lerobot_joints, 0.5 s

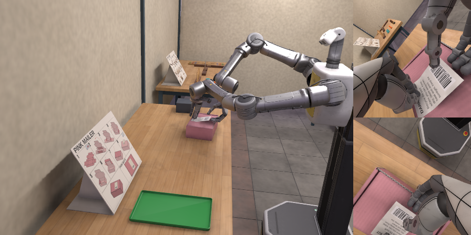R joints 110 32 -120 87 -80 46 75, 663 -49 114, 81 -4 -58, -58 3 -81, 25, tips 16 32 134, 24 75 134, 7 71 135, -12 70 131. L joints 73 20 -56 64 87 -62 -48, 762 -54 95, 20 -1 -98, 5 100 0, 0, tips 18 -47 132, 24 -54 135, 7 -51 133, -11 -51 129. Torso joints 687. Base. Camera 486 1757 784, 20 -91 -36, -97 -22 3
{"right_j1.pos": 109.6, "right_j2.pos": 31.8, "right_j3.pos": -120.2, "right_j4.pos": 87.4, "right_j5.pos": -80.0, "right_j6.pos": 45.6, "right_j7.pos": 75.2, "right_grip.pos": 24, "right_thumb_x.pos": 15.6, "right_thumb_y.pos": 32.2, "right_thumb_z.pos": 134.0, "right_index_x.pos": 24.2, "right_index_y.pos": 74.8, "right_index_z.pos": 134.2, "right_middle_x.pos": 6.6, "right_middle_y.pos": 71.4, "right_middle_z.pos": 135.0, "right_ring_x.pos": -11.7, "right_ring_y.pos": 70.3, "right_ring_z.pos": 131.2, "left_j1.pos": 72.5, "left_j2.pos": 20.4, "left_j3.pos": -55.7, "left_j4.pos": 63.9, "left_j5.pos": 86.7, "left_j6.pos": -61.7, "left_j7.pos": -48.1, "left_grip.pos": 0, "left_thumb_x.pos": 18.1, "left_thumb_y.pos": -47.1, "left_thumb_z.pos": 132.3, "left_index_x.pos": 23.7, "left_index_y.pos": -54.0, "left_index_z.pos": 135.3, "left_middle_x.pos": 6.8, "left_middle_y.pos": -50.9, "left_middle_z.pos": 133.3, "left_ring_x.pos": -11.5, "left_ring_y.pos": -51.3, "left_ring_z.pos": 129.3, "t1.pos": 687.0, "forward.pos": 0.0, "left.pos": 0.0, "turn_left.pos": 0.0}

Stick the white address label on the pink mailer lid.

{"right_j1.pos": 112.6, "right_j2.pos": 31.9, "right_j3.pos": -121.7, "right_j4.pos": 93.6, "right_j5.pos": -81.6, "right_j6.pos": 44.2, "right_j7.pos": 81.3, "right_grip.pos": 21, "right_thumb_x.pos": 15.3, "right_thumb_y.pos": 31.9, "right_thumb_z.pos": 134.0, "right_index_x.pos": 25.2, "right_index_y.pos": 69.8, "right_index_z.pos": 135.2, "right_middle_x.pos": 6.3, "right_middle_y.pos": 69.3, "right_middle_z.pos": 135.1, "right_ring_x.pos": -11.7, "right_ring_y.pos": 70.6, "right_ring_z.pos": 131.2, "left_j1.pos": 72.2, "left_j2.pos": 19.9, "left_j3.pos": -56.0, "left_j4.pos": 62.6, "left_j5.pos": 86.5, "left_j6.pos": -61.2, "left_j7.pos": -49.2, "left_grip.pos": 0, "left_thumb_x.pos": 22.1, "left_thumb_y.pos": -79.1, "left_thumb_z.pos": 116.3, "left_index_x.pos": 20.2, "left_index_y.pos": -33.9, "left_index_z.pos": 125.5, "left_middle_x.pos": 5.9, "left_middle_y.pos": -44.0, "left_middle_z.pos": 130.1, "left_ring_x.pos": -11.5, "left_ring_y.pos": -50.8, "left_ring_z.pos": 128.9, "t1.pos": 686.0, "forward.pos": -0.2, "left.pos": 0.1, "turn_left.pos": 0.0}
